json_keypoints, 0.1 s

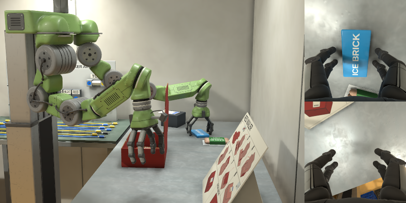R 449 -367 150, 12 -6 -99, -42 -91 0, 96, tips 18 -56 146, 18 56 147, -18 56 147, -18 -56 147. L 604 459 18, -6 14 -99, 94 34 0, 96, tips 18 56 147, 18 -55 147, -18 -55 147, -18 56 147. Base. Camera 624 -1525 531, -14 98 -17, 99 14 -1
{"right": {"points": [433.8, -360.2, 268.9, 472.8, -314.7, 149.9, 424.4, -419.8, 150.1], "thumb": [18.4, -56.1, 146.4], "index": [18.4, 55.6, 146.7], "middle": [-18.4, 56.0, 146.7], "ring": [-18.4, -56.1, 147.0]}, "left": {"points": [610.8, 441.6, 136.5, 658.2, 478.7, 17.7, 549.7, 439.0, 18.2], "thumb": [18.3, 56.1, 146.6], "index": [18.4, -55.5, 146.8], "middle": [-18.4, -55.4, 146.8], "ring": [-18.4, 55.6, 146.7]}, "base": [0.0, 0.0, 0.000]}

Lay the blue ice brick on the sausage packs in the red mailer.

{"right": {"points": [433.8, -360.0, 269.1, 472.8, -314.3, 150.1, 424.2, -419.8, 150.3], "thumb": [18.4, -56.2, 146.4], "index": [18.4, 55.9, 146.6], "middle": [-18.4, 56.3, 146.7], "ring": [-18.4, -56.6, 146.9]}, "left": {"points": [610.8, 442.0, 135.7, 653.2, 477.3, 16.9, 554.1, 441.1, 17.5], "thumb": [18.3, 48.1, 146.6], "index": [18.4, -51.5, 146.8], "middle": [-18.4, -50.4, 146.8], "ring": [-18.4, 50.5, 146.7]}}
